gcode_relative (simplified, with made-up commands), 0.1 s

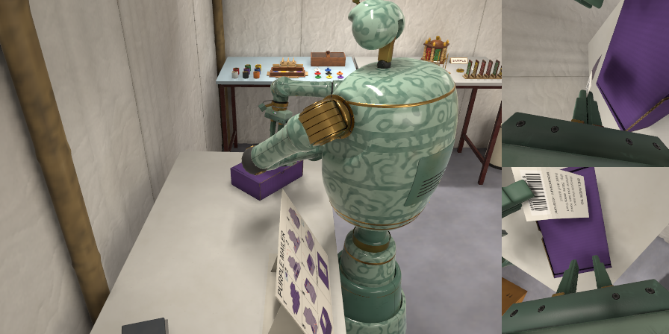R 548 -47 172, -2 17 -98, 100 8 0, 27. L 474 75 172, 87 38 -30, -33 1 -94, 0. Base. Camera -643 1020 982, 68 -53 -51, -63 -78 -3

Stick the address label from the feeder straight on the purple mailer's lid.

T2 G91 G1 X1.9 Y-14.6 Z-6.7 A-0.1 B-0.3 C0.8 S0.3
